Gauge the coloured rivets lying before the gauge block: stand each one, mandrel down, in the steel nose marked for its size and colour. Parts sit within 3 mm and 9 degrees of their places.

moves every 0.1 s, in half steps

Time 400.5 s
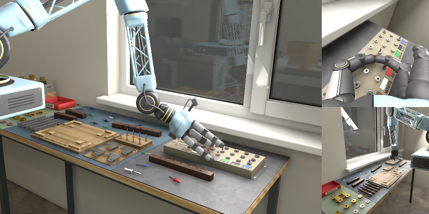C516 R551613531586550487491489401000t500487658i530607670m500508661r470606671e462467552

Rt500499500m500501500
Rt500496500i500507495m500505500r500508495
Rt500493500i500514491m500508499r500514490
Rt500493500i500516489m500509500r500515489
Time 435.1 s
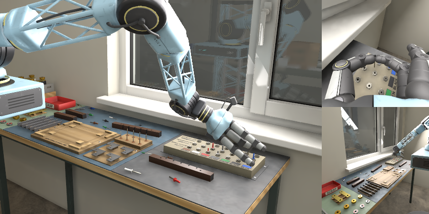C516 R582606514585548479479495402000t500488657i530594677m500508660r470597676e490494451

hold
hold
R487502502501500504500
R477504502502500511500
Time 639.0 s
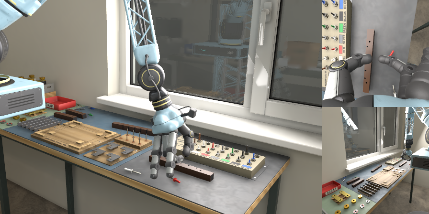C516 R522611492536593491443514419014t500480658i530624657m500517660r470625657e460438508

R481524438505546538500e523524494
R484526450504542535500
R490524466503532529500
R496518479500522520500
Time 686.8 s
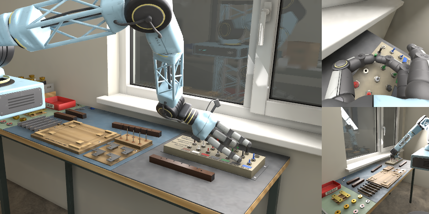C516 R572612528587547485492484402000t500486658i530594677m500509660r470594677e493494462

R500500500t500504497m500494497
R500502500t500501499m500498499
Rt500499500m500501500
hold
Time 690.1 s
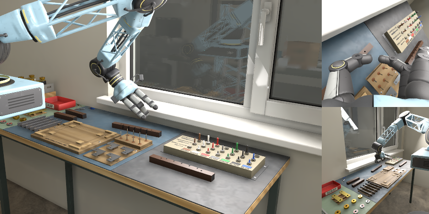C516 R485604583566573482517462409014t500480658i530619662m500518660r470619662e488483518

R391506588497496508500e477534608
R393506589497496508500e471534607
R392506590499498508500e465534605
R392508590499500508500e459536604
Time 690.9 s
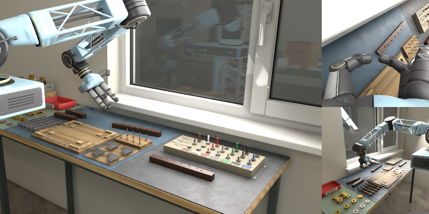C516 R444607617559579481521462410014t500480658i530619662m500518660r470619662e472498559

R396508593506512511500e442542583
R398508595508512514500e442542577
R400508594510516514500e441540571
R402510596510518514500e439542566
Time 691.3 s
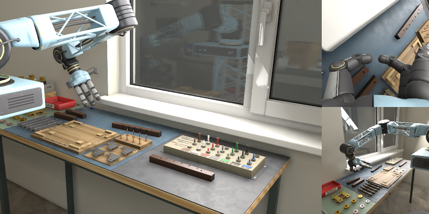C516 R420609639549585479515468406014t500480658i530619662m500518660r470619662e460507576

R405510599511520516500e438542562
R407512601511524520500e439544556
R417514599510526522500e445546547
R431516593510528522500e450544540
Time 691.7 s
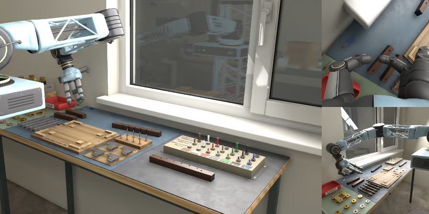C516 R400611658534591477502475403014t500480658i530619662m500518660r470619662e446516588

R454514577511528520500e467542527
R478510555507524516500
R496510532506518511500
R503504515
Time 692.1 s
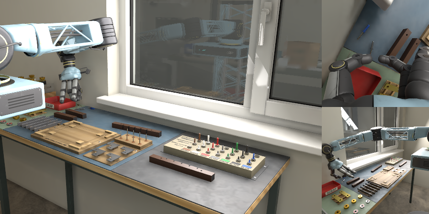C516 R393614671520595476488478403014t500480658i530619662m500518660r470619662e441523592

hold
hold
hold
R513510494500498502500
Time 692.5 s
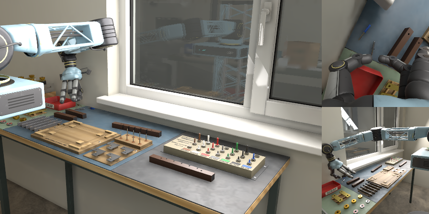C516 R394614671519595477487479403014t500480658i530619662m500518660r470619662e441523592

R529520487501496504500
R538528482501494506500
R535528484
R522530490500496502500
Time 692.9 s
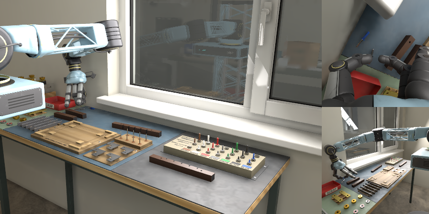C516 R400619668517596478491479403014t500480658i530619662m500518660r470619662e447525588

R511530498
R502524500
R498518500
R500514500
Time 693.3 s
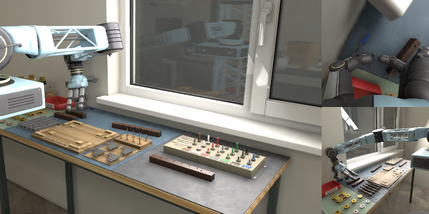C516 R401624668517596478492479403014t500480658i530619662m500518660r470619662e447527588

R500512500
R500508500
hold
hold
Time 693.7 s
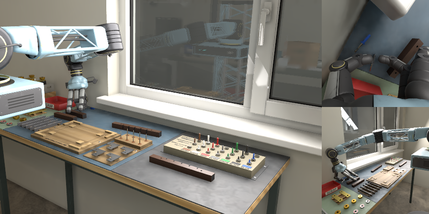C516 R401625668517596478492480402013t500481657i530619662m500518660r470619662e447528588

R500504498t500503501m500496500
R502502498t500504501m500495500
Rm500494500
Rt500504500m500494499
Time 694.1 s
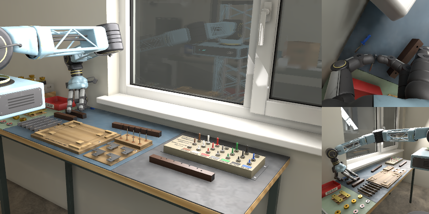C516 R401625668517596478492479402005t500484658i530619662m500513661r470619662e447528588

Rt500504500m500494499
R500504500t500504500m500495500
Rt500504500
Rt500500499m500498498
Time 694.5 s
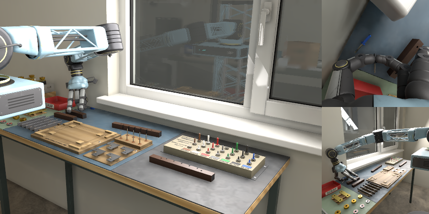C516 R402625668517596478492479403000t500487658i530619662m500509661r470619662e447528588

Rt500501499i500503497m500494496r500503497
Rt500503497i500499501m500492494r500499501
Rt500503498i500495504r500495504
R500500498t500504498i500494504m500491495r500494504
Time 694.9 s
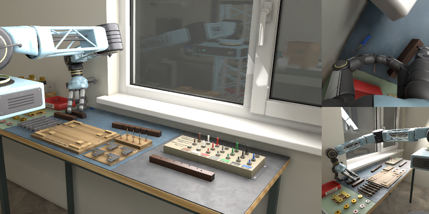C516 R402625668517596478492479403000t500487657i530616664m500509660r470616664e447528588

R500494498i500494504r500494504
R500488500i500494504r500494504
R500478500t500503498i500492505m500493496r500492505
R500472500t500502499m500495498
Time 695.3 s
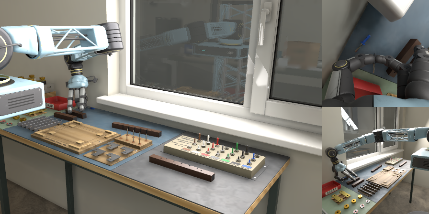C516 R401623668517596478492479403000t500487658i530608670m500509660r470607670e447527588

R500478500i500498501m500496498r500498501
hold
hold
Ri500501499r500501499
hold
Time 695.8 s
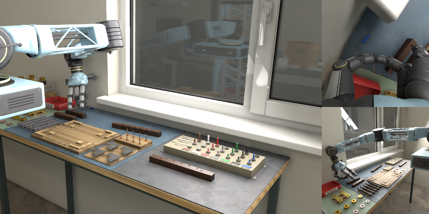C516 R401621668517596478492479403000t500486658i530605671m500508660r470605671e448525588

R499492492503496496500
R500480478506486491500i500502499r500502499e514482490
R512466457507476483500
R532460437508470477500
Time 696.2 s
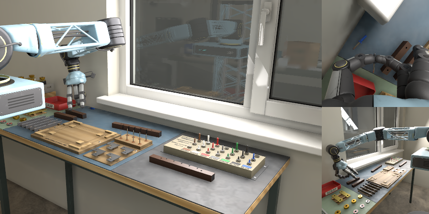C516 R402617664525595483499482402000t500486658i530607670m500508660r470607670e450521586

R557456419509470473500
R576458406507472473500i500499500e560426436
R587464402505474474500m500495497r500499500e562432428
R593470403502478476500i500497502r500497501e558432423
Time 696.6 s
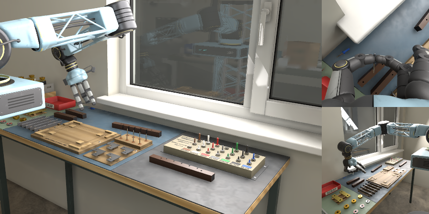C516 R416609647544590496517487402000t500486658i530606670m500508660r470607670e462506573

R596472405502484476500t500503498i500494503m500494496r500495503e552438424
R600474408500488478500t500504498i500492504m500493496r500493504e549444421
R602478408500492480500r500492504e545450421
R604480409499496482500i500495503m500492495e541450418
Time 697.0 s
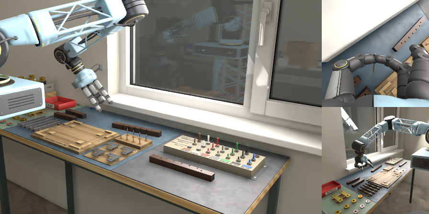C516 R437604628557582502525486404000t500486658i530599674m500508660r470600674e473494557

R603480411499498484500t500505497i500496502r500496502e537452415
R603484413499500486500t500504498m500493496r500497501e536456413
R603484413499502486500i500498501e532460412
R605484413499504486500t500502499i500502499m500496498r500502499e528462412
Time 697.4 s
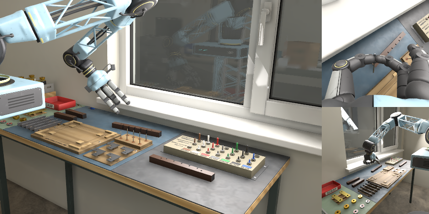C516 R458600610566575503524483404000t500486658i530595676m500508660r470595676e480485539

R607486413498506487500i500506497r500507497e524466409
R607488415500508488500i500508496r500508496e522468409
R609488416500510490500i500508496r500507496e519472408
R608490418500512490500r500505497e514472411
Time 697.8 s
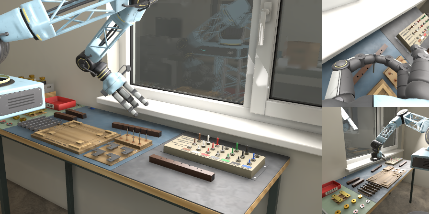C516 R480597593571570500518481403000t500486658i530603672m500508660r470603672e485478520

R608490418502512488500i500503498r500504498e512476413
R608492418502512488500e509478414
R608492418502512488500e506482420
R610494420502514490500r500499500e504484423
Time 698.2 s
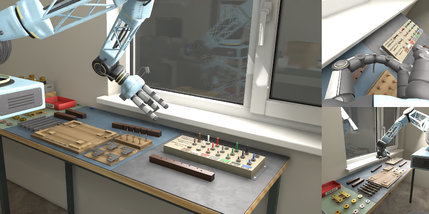C516 R502595576576565495509481402000t500486658i530606670m500508660r470607670e487474502

R610496420502512490500m500495497r500499501e501490425
R612496420502512488500i500499501m500496498r500499501e500494429
R611498422504512489500m500495497r500499501e502500433
R613500425504512489500t500503498i500497502m500494497r500497502e503502440
